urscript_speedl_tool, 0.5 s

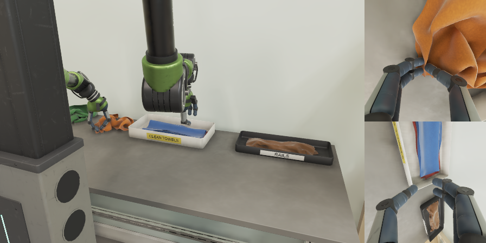R 30 428 1124, 21 83 52, 31 -56 77, 30, tips 0 -24 145, 12 22 147, -12 23 147. L -390 551 1309, -2 100 -1, 95 2 30, 0, tips 0 7 142, 12 -10 144, -12 -10 144. Base. Camera 566, 0 37 93, 100 0 0

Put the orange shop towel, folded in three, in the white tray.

speedl(in_tool([0.000, 0.000, 0.000, 0.00, 0.00, 0.00]), a=5) # right
rq_move(195) # right
set_thumb([0.000, 0.000, 0.000]) # right
set_index([0.000, 0.000, 0.000]) # right
set_middle([0.000, 0.000, 0.000]) # right
speedl(in_tool([0.000, 0.001, -0.007, 0.00, 0.00, 0.00]), a=5) # left
rq_move(255) # left
set_thumb([0.000, 0.000, 0.000]) # left
set_index([0.000, 0.003, 0.000]) # left
set_middle([0.000, 0.003, 0.000]) # left
set_base([0.000, 0.000, 0.000])
